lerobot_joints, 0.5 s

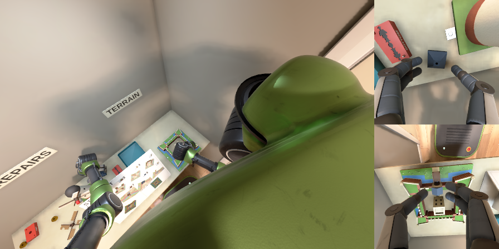R joints -25 -28 118 -39 -99 -75, 278 -208 951, 4 0 -100, -13 99 -1, 34, tips 0 -26 145, 12 25 147, -12 25 147. L joints 8 20 56 -41 -65 -98, 577 359 877, 0 0 -100, 25 97 0, 58, tips 0 38 146, 12 -36 147, -12 -37 146. Torso joints 821. Base. Camera 85 -41 1810, 38 -31 -87, -62 -78 0
{"right_j1.pos": -24.9, "right_j2.pos": -28.5, "right_j3.pos": 117.8, "right_j4.pos": -39.4, "right_j5.pos": -98.9, "right_j6.pos": -74.8, "right_grip.pos": 27, "right_thumb_x.pos": 0.0, "right_thumb_y.pos": -26.1, "right_thumb_z.pos": 145.5, "right_index_x.pos": 11.5, "right_index_y.pos": 25.3, "right_index_z.pos": 147.0, "right_middle_x.pos": -11.5, "right_middle_y.pos": 24.6, "right_middle_z.pos": 146.9, "left_j1.pos": 8.3, "left_j2.pos": 19.7, "left_j3.pos": 55.9, "left_j4.pos": -40.9, "left_j5.pos": -64.6, "left_j6.pos": -98.0, "left_grip.pos": 46, "left_thumb_x.pos": 0.0, "left_thumb_y.pos": 38.0, "left_thumb_z.pos": 145.6, "left_index_x.pos": 11.5, "left_index_y.pos": -36.3, "left_index_z.pos": 147.0, "left_middle_x.pos": -11.5, "left_middle_y.pos": -37.1, "left_middle_z.pos": 146.4, "t1.pos": 821.4, "forward.pos": 0.0, "left.pos": 0.0, "turn_left.pos": 0.0}

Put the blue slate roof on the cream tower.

{"right_j1.pos": -24.9, "right_j2.pos": -28.5, "right_j3.pos": 117.8, "right_j4.pos": -39.4, "right_j5.pos": -98.9, "right_j6.pos": -74.8, "right_grip.pos": 27, "right_thumb_x.pos": 0.0, "right_thumb_y.pos": -26.4, "right_thumb_z.pos": 145.5, "right_index_x.pos": 11.5, "right_index_y.pos": 25.2, "right_index_z.pos": 147.0, "right_middle_x.pos": -11.5, "right_middle_y.pos": 24.4, "right_middle_z.pos": 146.8, "left_j1.pos": 8.4, "left_j2.pos": 22.3, "left_j3.pos": 47.0, "left_j4.pos": -43.2, "left_j5.pos": -59.9, "left_j6.pos": -93.3, "left_grip.pos": 46, "left_thumb_x.pos": 0.0, "left_thumb_y.pos": 37.7, "left_thumb_z.pos": 145.6, "left_index_x.pos": 11.5, "left_index_y.pos": -36.6, "left_index_z.pos": 147.1, "left_middle_x.pos": -11.5, "left_middle_y.pos": -37.1, "left_middle_z.pos": 146.4, "t1.pos": 821.4, "forward.pos": 0.0, "left.pos": 0.1, "turn_left.pos": 0.0}
